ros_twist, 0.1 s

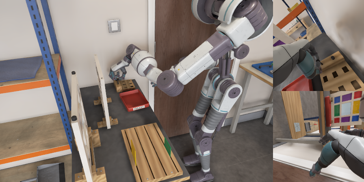R 300 -269 -20, 37 -63 -69, 86 52 -1, 119, tips 21 -14 152, 30 130 154, 6 130 154. L 636 -213 59, 5 1 -100, -99 -14 -5, 2, tips 24 -42 133, 28 -72 135, 9 -56 78. Base. Camera 643 1110 774, -9 -85 -53, -99 13 -4

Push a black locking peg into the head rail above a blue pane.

right_twist: {linear: {x: 0.000, y: 0.000, z: 0.000}, angular: {x: 0.00, y: 0.00, z: 0.00}}
right_gripper: {position: 0.119}
right_thumb: {thumb_x: 0.000, thumb_y: 0.000, thumb_z: 0.000}
right_index: {index_x: 0.000, index_y: 0.000, index_z: 0.000}
right_middle: {middle_x: 0.000, middle_y: 0.000, middle_z: 0.000}
left_twist: {linear: {x: 0.000, y: -0.004, z: 0.075}, angular: {x: 0.00, y: 0.00, z: 0.00}}
left_gripper: {position: 0.000}
left_thumb: {thumb_x: 0.000, thumb_y: 0.000, thumb_z: 0.000}
left_index: {index_x: 0.000, index_y: 0.000, index_z: 0.000}
left_middle: {middle_x: 0.000, middle_y: 0.000, middle_z: 0.000}
cmd_vel: {linear: {x: 0.000, y: 0.000}, angular: {z: 0.00}}
